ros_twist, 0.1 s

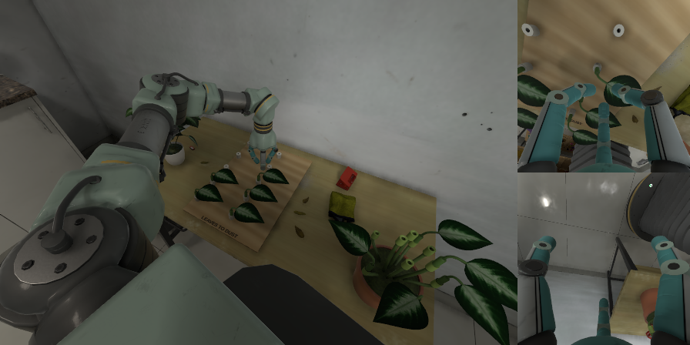R 252 -431 200, 0 0 -100, 17 99 0, 142, tips 0 -82 147, 71 41 147, -71 41 147. L 544 417 140, 0 0 -100, 94 -34 0, 28, tips 0 22 147, 19 -11 147, -19 -11 147. Base. Head 40 46. Camera 86 51 700, 53 45 -72, 64 -77 0

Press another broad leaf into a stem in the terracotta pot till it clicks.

right_twist: {linear: {x: -0.002, y: 0.003, z: 0.002}, angular: {x: 0.00, y: 0.00, z: 0.00}}
right_gripper: {position: 0.142}
right_thumb: {thumb_x: 0.000, thumb_y: 0.000, thumb_z: 0.000}
right_index: {index_x: 0.000, index_y: 0.000, index_z: 0.000}
right_middle: {middle_x: 0.000, middle_y: 0.000, middle_z: 0.000}
left_twist: {linear: {x: -0.011, y: 0.060, z: -0.002}, angular: {x: 0.22, y: 0.02, z: 0.00}}
left_gripper: {position: 0.028}
left_thumb: {thumb_x: 0.000, thumb_y: 0.000, thumb_z: 0.000}
left_index: {index_x: 0.000, index_y: 0.000, index_z: 0.000}
left_middle: {middle_x: 0.000, middle_y: 0.000, middle_z: 0.000}
cmd_vel: {linear: {x: 0.000, y: 0.000}, angular: {z: 0.00}}
head: {pan: 0.00, tilt: 0.00}
